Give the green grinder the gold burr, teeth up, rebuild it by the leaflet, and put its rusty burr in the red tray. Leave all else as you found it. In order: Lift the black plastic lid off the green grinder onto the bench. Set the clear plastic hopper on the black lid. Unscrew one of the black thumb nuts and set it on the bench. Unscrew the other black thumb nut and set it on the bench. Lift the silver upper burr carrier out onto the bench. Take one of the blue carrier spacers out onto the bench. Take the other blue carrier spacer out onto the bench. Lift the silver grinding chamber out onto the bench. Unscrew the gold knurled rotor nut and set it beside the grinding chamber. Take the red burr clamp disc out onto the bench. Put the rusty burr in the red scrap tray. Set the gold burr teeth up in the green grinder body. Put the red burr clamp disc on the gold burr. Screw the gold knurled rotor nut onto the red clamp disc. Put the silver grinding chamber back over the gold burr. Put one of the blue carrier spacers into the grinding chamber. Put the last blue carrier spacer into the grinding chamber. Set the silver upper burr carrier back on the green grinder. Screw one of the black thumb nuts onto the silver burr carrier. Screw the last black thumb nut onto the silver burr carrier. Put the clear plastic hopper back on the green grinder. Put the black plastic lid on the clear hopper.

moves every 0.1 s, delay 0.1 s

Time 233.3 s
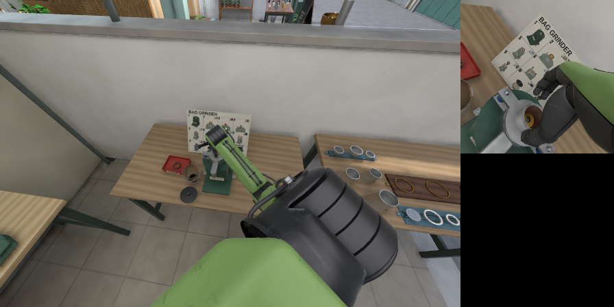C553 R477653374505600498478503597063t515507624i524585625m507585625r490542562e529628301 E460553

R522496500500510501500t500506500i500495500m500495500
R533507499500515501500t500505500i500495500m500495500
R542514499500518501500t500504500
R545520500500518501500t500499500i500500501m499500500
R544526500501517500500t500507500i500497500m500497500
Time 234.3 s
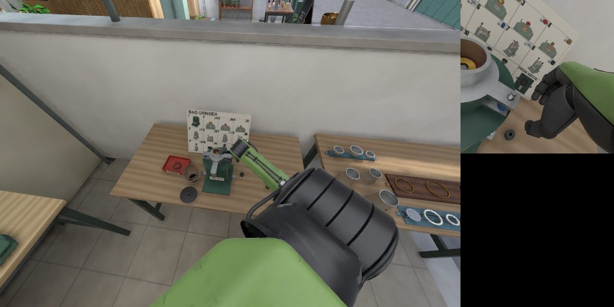C553 R510677374502600499514501599038t515521624i524574625m506574625r490540566e555626293 E460553

R510554499501490501500
R508553500501491501500
R508551500501492501500
R505541500501494501500
R503528500501495500500
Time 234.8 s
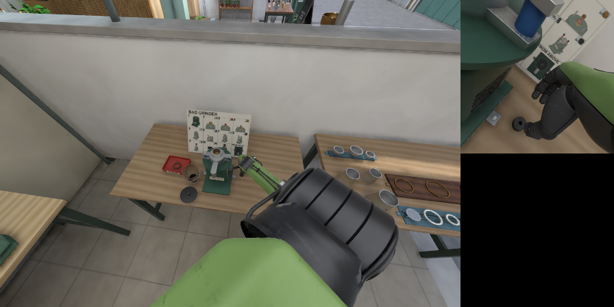C553 R515706373500600499498501600042t515519624i524576625m506576625r490540566e550628290 E460553

R500514501
hold
hold
R501499500
R501501500
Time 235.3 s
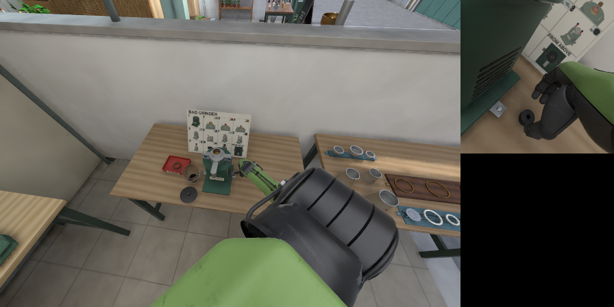C553 R516711374500600500495500600042t515519624i524576625m506576625r490540566e548629291 E460553

R501509500500499500500
R501517500500498500500t500504500i500496500m500496500
R501518500500498500500t500512500i500488500m500488500
R501515500i500488500m500488500
R500508500500499500500t500510500i500487500m500488500
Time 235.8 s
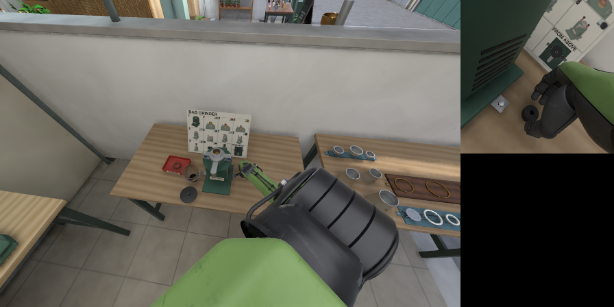C553 R516717374500600500492500600027t515526624i524568626m506568625r490540566e544629293 E460553

R500503499t500504500i500499500m500495500
Rt500503499i499498499m500500499r500500499
Rt501509497i499497498m500498498r500500497
Rt502514496i499493498m500495497
Rm500494498r500500497
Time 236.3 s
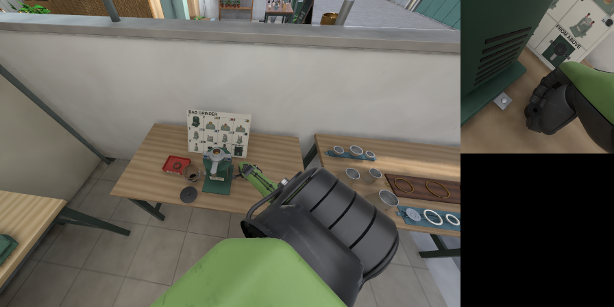C553 R516719374500600500491500600021t515529624i524564625m506564625r490540564e543629293 E460553

Ri499492498m500493498r500500497
hold
Rr500500497
hold
R500499500t501514496r500501497
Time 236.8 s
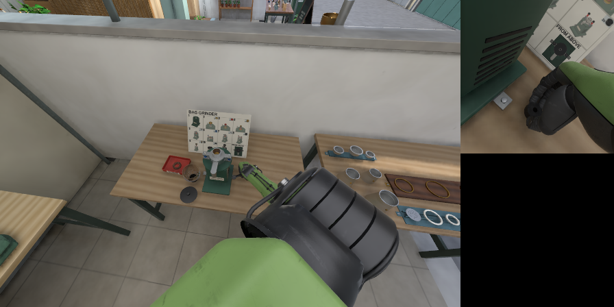C553 R516719374500600500491500600020t516529624i524564625m507563625r490540560e543629293 E460553

R500490500500502500500
R499477501500503500500
R496464501500504500500i498492498m499494498r500501498
R492455500500505500500
R490451500500506500500
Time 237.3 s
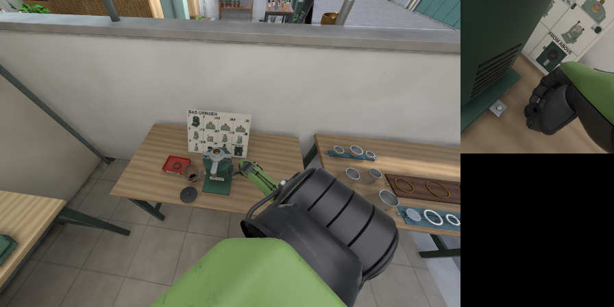C553 R515707374500600500496500600019t515529624i524564626m506562625r490542557e551628290 E460553

R489451500500507500500
R489450500500508500500
R488451500500508500500
R489450500500508500500
R489450500500509500500
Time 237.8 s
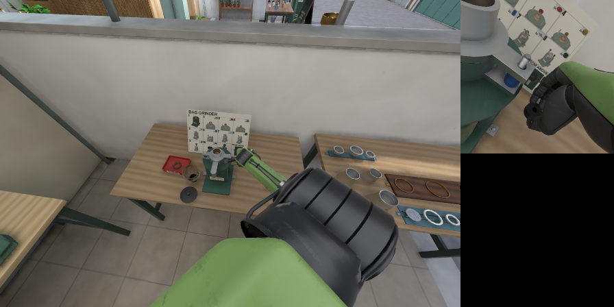C553 R510680374500600500510500599019t515529624i524564626m506562625r490542556e556626293 E460553

R489450501500509500500
R487451501499508500500
R481454501499503499500
R475459501499497499500
R468472502500490500500
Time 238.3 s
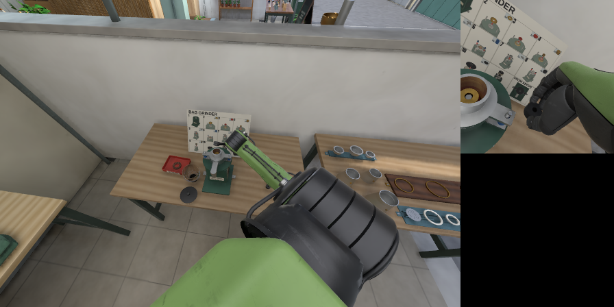C553 R502654374500600500521500598019t515529624i524564626m506562625r490542556e548624301 E460553

R463483502500485500500
R460493502500483500500
R459498502500482500500
R458503502500482500500
R457506501500482500500
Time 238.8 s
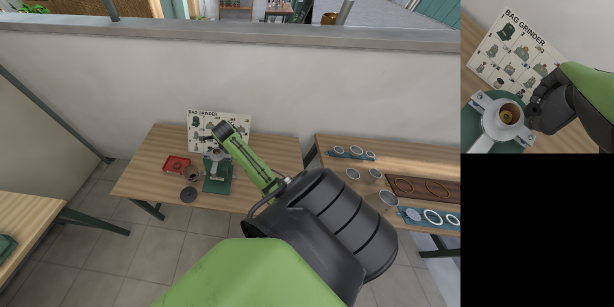C553 R482648376500600500492500600019t515529624i524564626m506562625r490542556e531627303 E460553

R458511501500484500500
R463515501500486501500
R475517501500490501500
R487517500500495501500
R496511500500498501500
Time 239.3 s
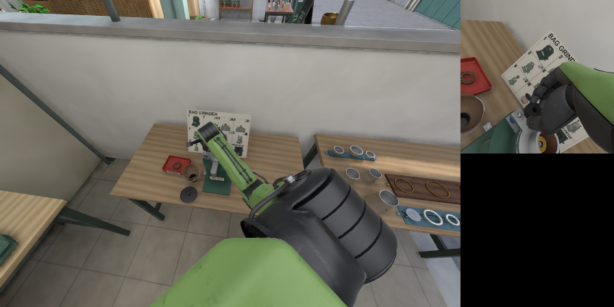C553 R464655377501600499468501595019t515529624i524564626m506562625r490542556e519628301 E460553

R499504499
hold
hold
R500500500
R500501500500501501500
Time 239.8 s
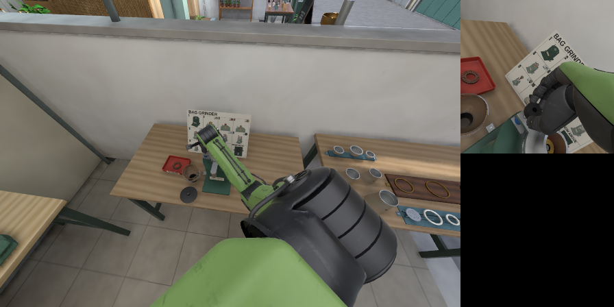C553 R464657377500600499467501594019t515529624i524564626m506562625r490542556e519628301 E460553

R501502500501502502500
R501503500
R500505500500501501500
R500506500
R500506500
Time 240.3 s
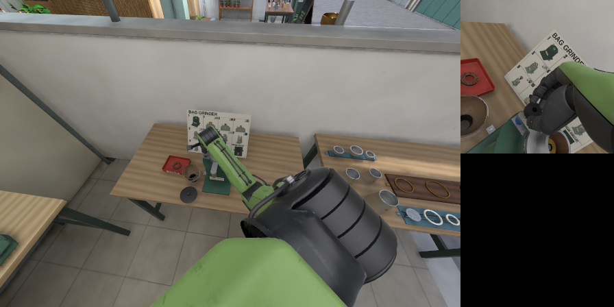C553 R464659377498600500469499595019t515529624i524564626m506562625r490542556e520629300 E460553

R500505500500499500500
R500505499
Rt501513496i499491497m500496498r500501500
R500501500
hold
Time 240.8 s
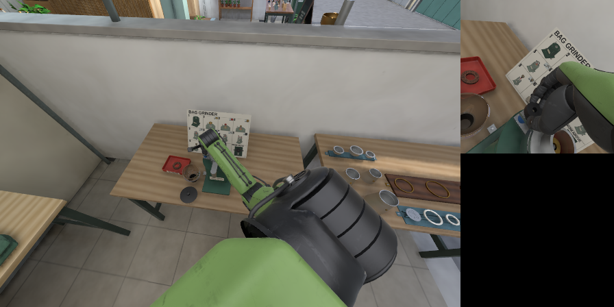C553 R464661377498600500469499595021t515528624i524565626m506563625r490543556e520629299 E460553

hold
Rt500508498i499494498m500498499
R500500500t500502500i500499500m500499500
Rt500499500i500501500m500501500
R499500501t500498500i500502500m500502500
R497501505500498499500t500497500i500503500m500504500
R493502509500496498500t500495500i500506500m500507500r500499501
R486502509500495498500t500491500i500509500m500510500r500498505
R480501508500495499500t501494500r500499505
R482501512r500499506
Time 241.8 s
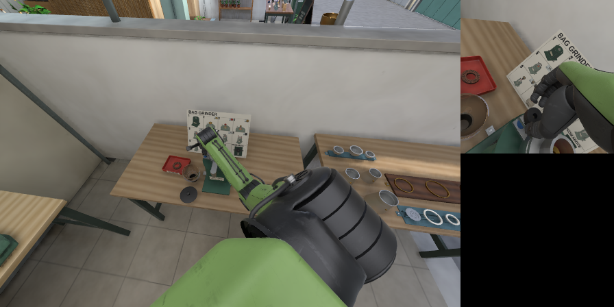C553 R460662380500600500463501593044t513514624i524573625m506572625r490541559e514627303 E460553

R489500517t503503500r500499505
R501499520501503500500t502507499m500501500
R512499519501506501500t499509499r500499502
R519500511500507500500t495509499
R523501502500506500500t490506500r500500501
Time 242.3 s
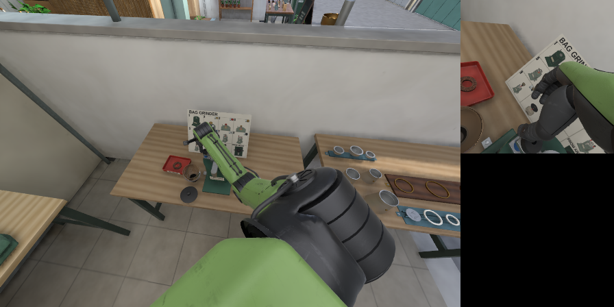C553 R459661388500600500467500595042t524518624i524575625m506575625r490540565e514624308 E460553

R519502490t489499500
R512502481t491494501
R500502478500496499500t495491501
R489501481500494499500t499489502
R481500490500493500500t502493501
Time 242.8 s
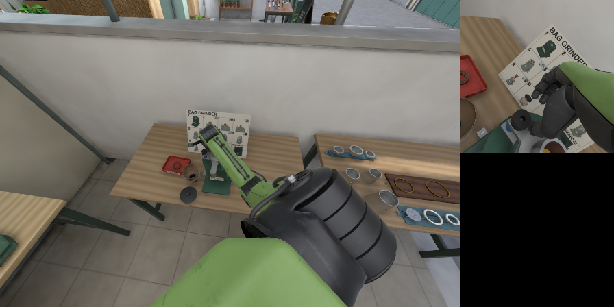C553 R463662381500600500468500595041t509520623i524575625m506575625r490540566e517627302 E460553

R478500500500494500500t505496501
R483499510t506500500
R490499517500500500500t506505500
R500500520500503500500t504509500
R510500520501506501500t501512500
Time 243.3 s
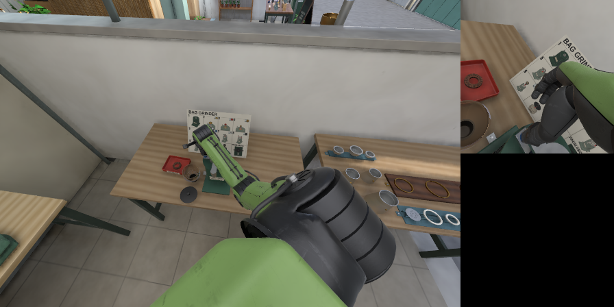C553 R456662384500600499462501593053t518507625i524575625m506575625r490540566e511624306 E460553

R519500512501507500500t496513500
R524500502500506500500t491510499
R521501491t489502499
R513502482500500499500t490496500
R500502479500496499500t494491501
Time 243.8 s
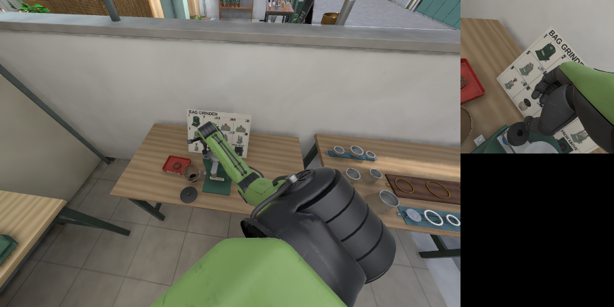C553 R464661385500600500471500596032t515529623i524575625m506575625r490540566e518626304 E460553

R488502480500494500500t498489502
R481501489500494500500t503490501
R478501499500494500500t507493501
R481500510t509498501
R489500517500500500500t509504501
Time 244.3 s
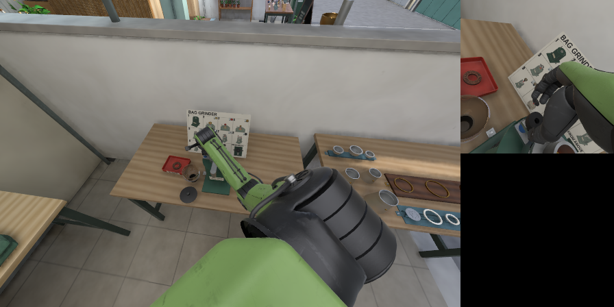C553 R457662381500600500461500592051t510509624i524575625m506575625r490540566e513626303 E460553

R501499521500504500500t506508500
R512499519500506500500t502511500
R519500511500507500500t497511499
R523501502500506500500t492508500
R521502490t490501500
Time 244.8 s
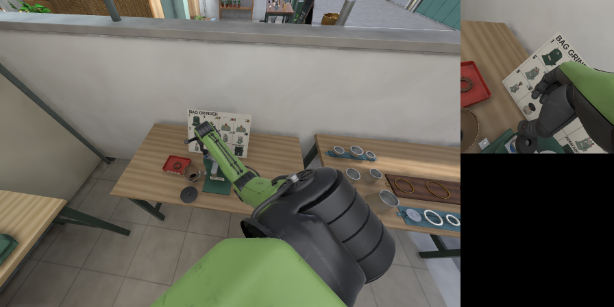C553 R461661388500600500470500595038t524523624i524575625m506575625r490540566e516624307 E460553

R514502482t490495501
R501503479500497500500t492490501
R489502480500494500500t497487501
R481502488500493500500t501488501
R477500498500494500500t507492501
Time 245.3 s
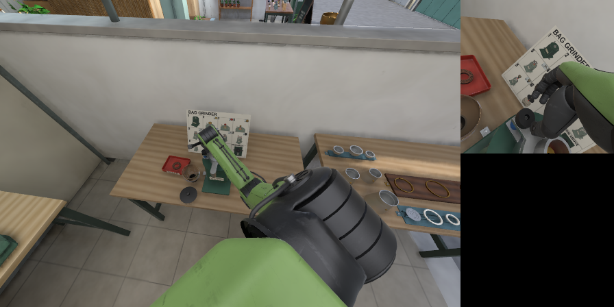C553 R462662380500600500466500594042t506518623i524575625m506575625r490540566e516628302 E460553

R479500510500496500500t509497501
R484500518t509503501
R499499523500503500500t506507500
R514500523500507500500t502509500
R524500512500508500500t498507500
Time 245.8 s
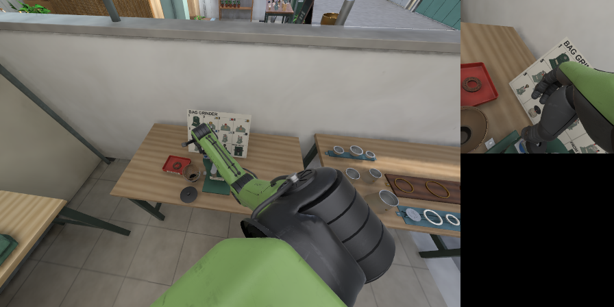C553 R457662387500600500464500593047t520513625i524575625m506575625r490540566e512623308 E460553

R528501499500508500500t495504500
R521501486500504500500
R509500479500500500500t497498500
R496499478500496500500t499498500
R488500481500493500500t501496500
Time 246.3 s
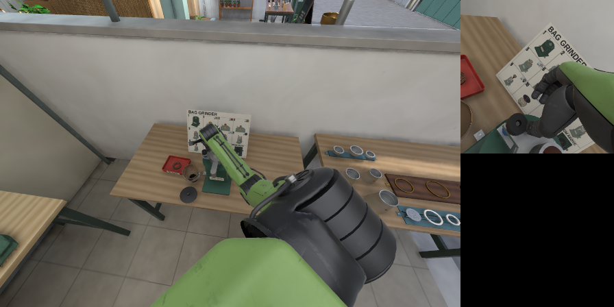C553 R465662383500600500471500596039t512522624i524575625m506575625r490540566e518627303 E460553

R491500484
R497500487500498500500t505498501
R501500492t503500500
Rt501501500
R500500500500500500500
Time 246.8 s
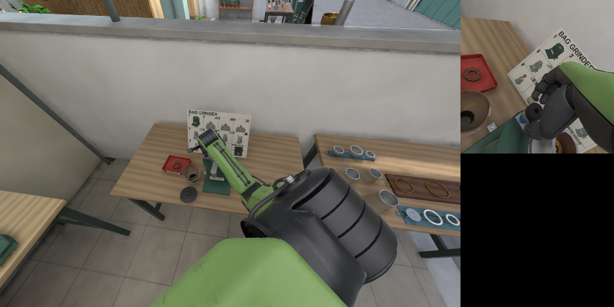C553 R463662377500600500465500594043t515517624i524575625m506575625r490540566e519629299 E460553

hold
hold
hold
R500499499501495497500
R499499499503490494500
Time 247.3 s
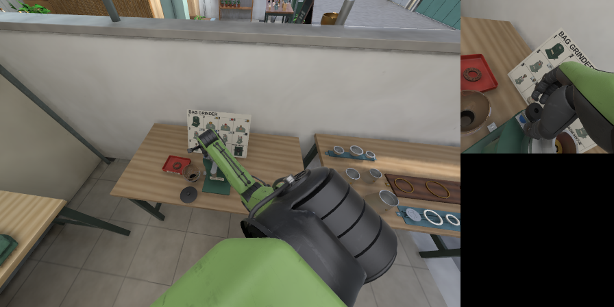C553 R463662377501600500464500593042t515518624i524575625m506575625r490540566e519629299 E460553

R498499499504488493500
R499500499504488493500
R499500499504488493500
R499500498504488493500t500504500i499495500m500497501
R499500498505487493500t500512500i499488500m500489501
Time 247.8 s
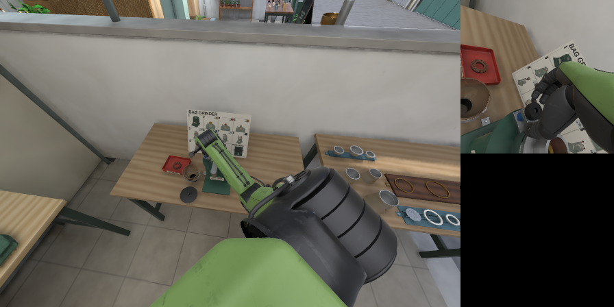C553 R463662377513599508444500583042t515518624i524575625m506575625r490540566e518629298 E460553

R499500499505488494500i500488500m500488500
R499500499503493497500t500511500i500487500m500487500
Rt500504500i500499500m500494500
Rt500506498i499496498m500497498
Rt501518494i498491496m500493495r500500497
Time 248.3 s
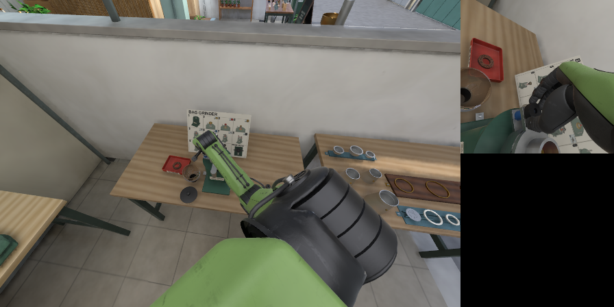C553 R463662377518597516434500575022t515527625i524564626m506563627r490540566e518630297 E460553

Rt503528489i498485495m500487493
R500500500499501500500t503530488i498484494m500486493r500500497
R500500501497506503500i497483494m499484493r500500497
R500500501496511506500
R501500501495513507500i497484495r500500497
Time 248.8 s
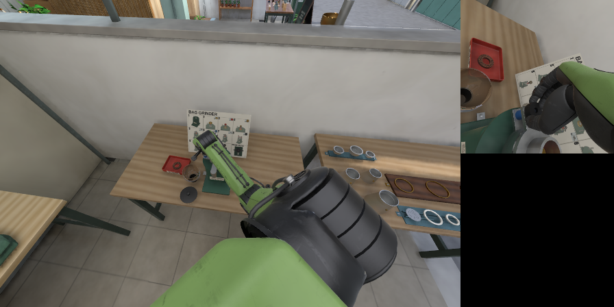C553 R463662377516598512438500579019t515530624i524563625m506563625r490540562e518629298 E460553

R501500501495514507500t504530488r500501497
R501500501495514508500
R502500501496514508500r500501497
R502500501496514508500
R501500500496514509500
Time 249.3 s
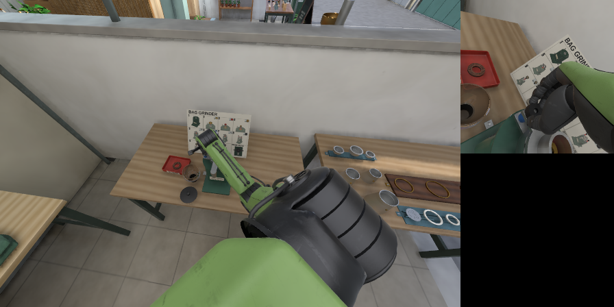C553 R463662377503600501460500592018t515530624i524562626m506563625r490541557e519629299 E460553

R501500500497514509500m500485494r500502499
R502500500497514510500
R502500500498514510500
R501501499498513510500
R501501499499513511500
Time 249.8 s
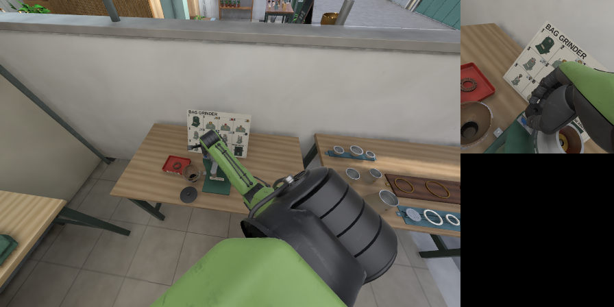C553 R463662377485599498485500599018t515529624i524562626m506563625r490543556e522630298 E460553

R501501499499512511500
R500501499499507507500
hold
hold
R499500499t504523492i498489496m499489496
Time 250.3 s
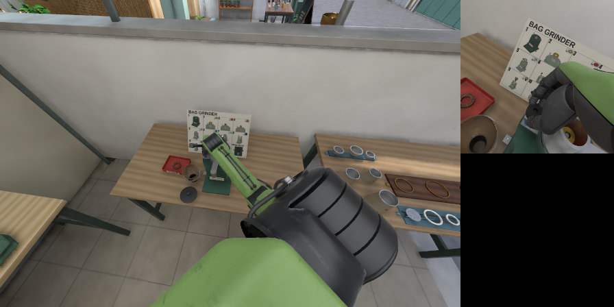C553 R463662377473596500499500600019t514529624i524562626m506563624r490543556e524630296 E460553

Rt501508498i499496499m500496499
Rt500499500i500501500m500501500
R500500499500500500500t500498500i500502500m500502500
R499500499500496496500t500497500i500503500m500503500
R498501500500491492500t500496500i500504500m500503500
R498501501501489491500t500490500i500513499m500512500r500498504
R498499500502489491500t501492500i499510499m500509500r500497506
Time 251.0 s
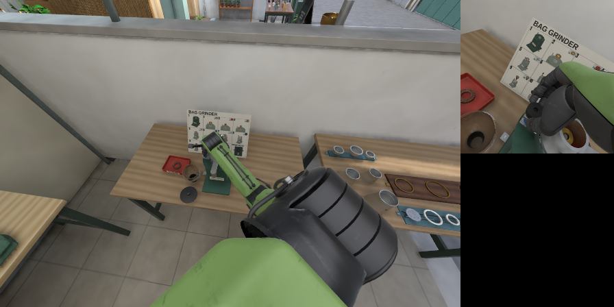C553 R463662377481598498490500600028t514524624i524567626m506568625r490543556e522630298 E460553

R498499500502489491500t501495500m500505501r500497507
R498499500502488491500i500501500r500499506
R498500499502488492500m500499500
R498500500502489493500r500500502
R497500505501493495500
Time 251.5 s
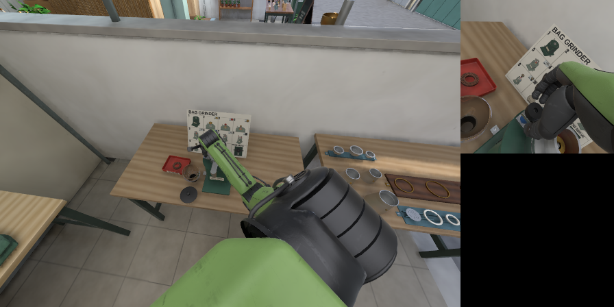C553 R463662377497600499469500595043t515518624i524576625m506575625r490540565e519629299 E460553

R495500510
R488501509500498500500t500501500r500500501
R482501506500496501500
R480499511501496501500
R485499518t501506499
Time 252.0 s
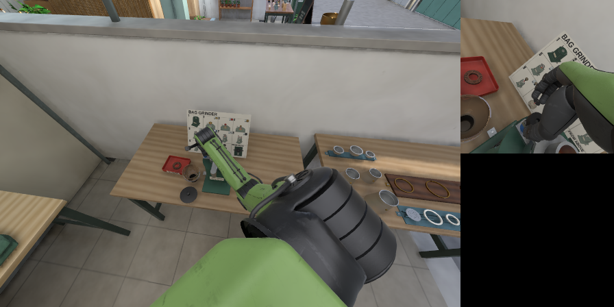C553 R457663380500600500462500592047t515513625i524576625m506575625r490540566e512626303 E460553

R499499523500503500500t500508499
R514500522500507500500t499506499
R523500512500509501500t499501500
R526500499500508501500t499499500
R519499486t499498501
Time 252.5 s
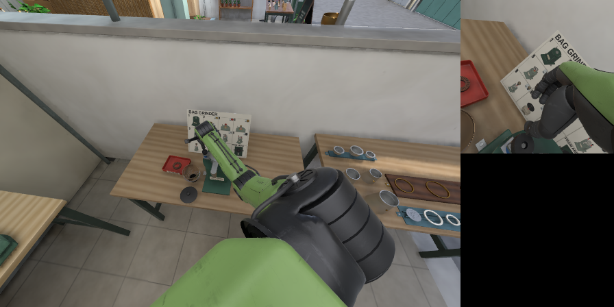C553 R462662389500600500470500596040t516521624i524576625m506575625r490540566e515624307 E460553

R509500479500499499500t500497501
R496500479500495500500t500497501
R488501480500494500500t502495500
R491499484500495500500t504497500
R497499486500497499500t505499500
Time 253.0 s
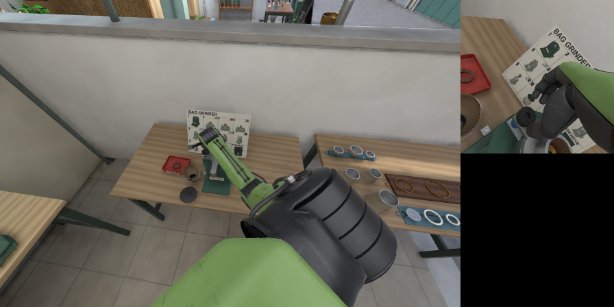C553 R463662379500600500466500594044t513517624i524576625m506575625r490540566e518628300 E460553

R501500492501494497500t501500500
R500499497503490494500t500501500
R499499499503488493500t499501500
R498499499503488493500
R498500499504488493500
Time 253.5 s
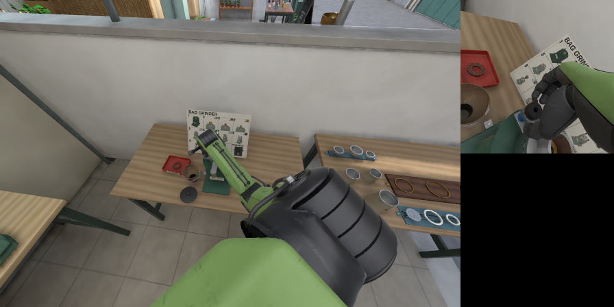C553 R463662376508600504452500588043t515518624i524576625m506575625r490540566e518629299 E460553

R499500499505488494500t500504500i500496500m500496500
R499500499505488494500t500512500i500488500m500488500
R499500499504489494500t500512500i500488500m500488500
R499501499503493496500t500511500i499488500m500488500
Ri499497500m500499500
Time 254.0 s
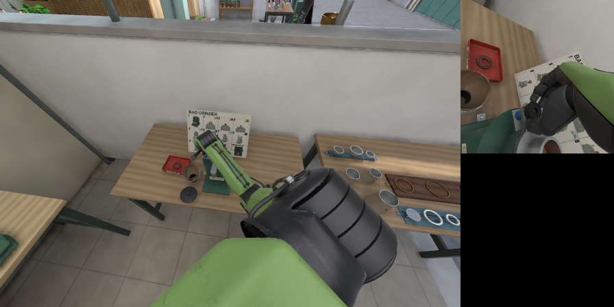C553 R463662377518597515435500576023t515528625i524565626m506565626r490540566e518629298 E460553

Rt501510497i499495498m500496498r500500499
Rt502522492i498490496m499491495r500500497
Rt503530487i498485494m499485492
R500500500499501500500t503528488m499486493r500500497
R500500500497506503500t503529488i497484494m500484493r500500497
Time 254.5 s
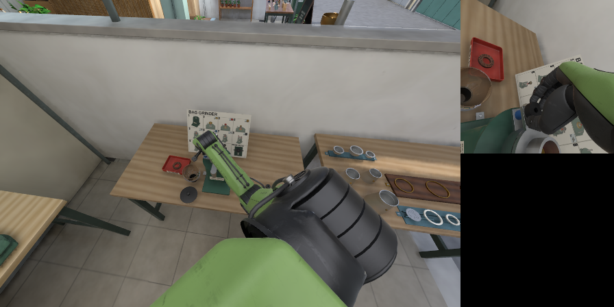C553 R463662377518597516434500575019t515530624i524564625m505563625r490540564e518629298 E460553

R500499501496511506500m500485494
R501499501495513507500i497484495r500500497
R501499501495514508500
R501499501495514508500r500501497
R502499501496514508500
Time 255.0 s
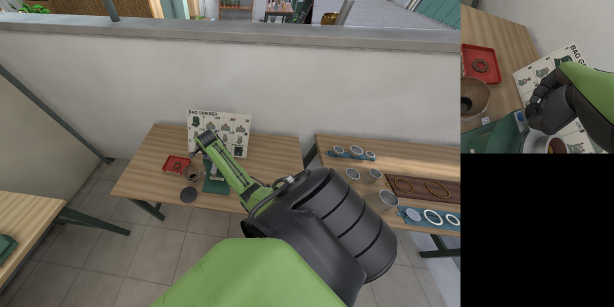C553 R463662376508600505451500587018t512530624i524563625m505563625r490540559e518629299 E460553

R502500501496514508500
R502500501496514509500t507529488r500501498
R502500501497514509500
R502500500497514509500
R502500500497514510500t509529488r500501499
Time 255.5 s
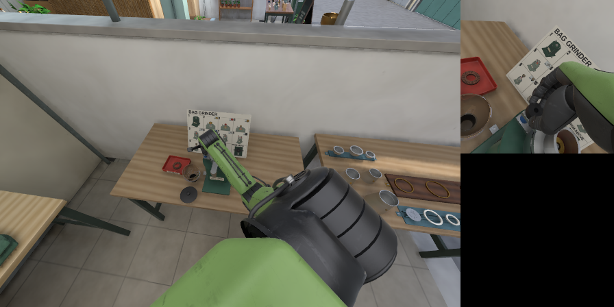C553 R463662377493600499475500597018t512531624i524563625m505563625r490542556e521629299 E460553

R502500500498514511500
R502500500499513511500
R501500500499512510500
R500500500499508507500i497483494
hold
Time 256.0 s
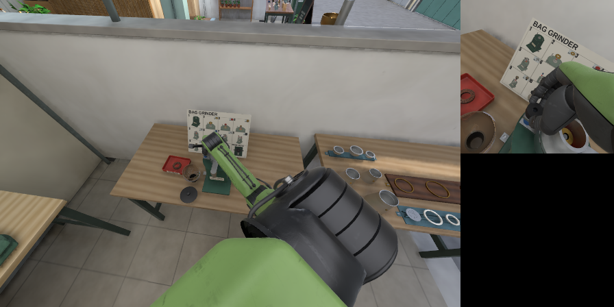C553 R464662377474597500498500600018t511531623i524564626m505563625r490543555e524630297 E460553

hold
Rt508522492i497487495m500488495
R499499500t503508499i499496499m500496499
Rt500499500i500501500m500501500
Rt500498500i500502500m500502500
R499499499t501498500i500503500m500504500
R499497499t501501500i500501500m500501500
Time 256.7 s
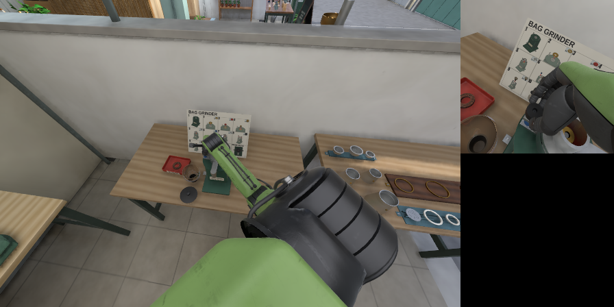C553 R463662377473596500499500600023t510528624i524566626m505565625r490543555e524630296 E460553

R500490500t501496500i500505500m500505500r500500501
R502482500500501500500t502491500i500509499m500510500r500499505
R509479497500503499500t503491500m501508500r500499506
R519480494500505498500i499505500r500499505
R533484491500508497500m501501500r500499505
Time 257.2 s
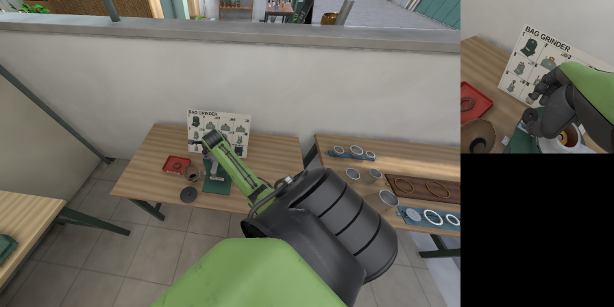C553 R466654376474597501503500600040t514519624i524575625m506575625r490542561e527630298 E460553

R544488489499511497500r500499504
R549490487499514497500r500499503
R550493486499515497500t501500501
R550500486499516497500r500500501
R550507487499516496500
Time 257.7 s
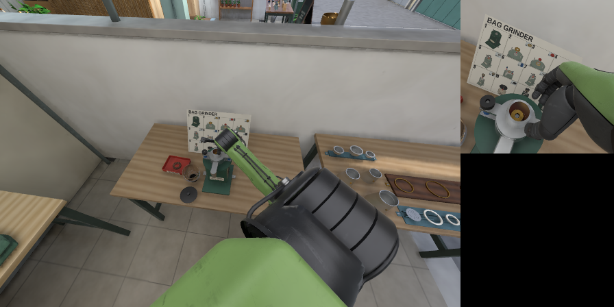C553 R490648369480598506526500597042t515518624i524576626m506575625r490540565e549627296 E460553

R548517488498515496500
R544525489498512496500
R540532490499507497500
R537536491499503497500
R536539491498500497500
